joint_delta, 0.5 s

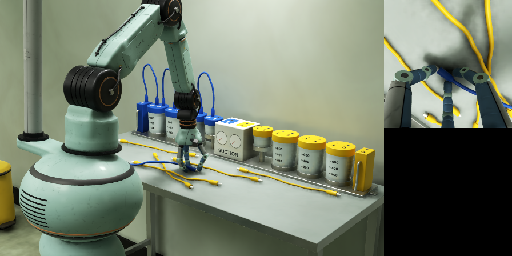R joints -8 48 108 -10 19 -99, 460 59 17, 2 -4 -100, -45 89 -4, 32, tips 0 -34 147, 16 10 147, -17 9 147. Torso joints 315. Base. Camera -921 -1147 676, 73 63 -27, 66 -76 0

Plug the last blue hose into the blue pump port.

R500504498503499498500t500501500i500500500m500500499 B500500500
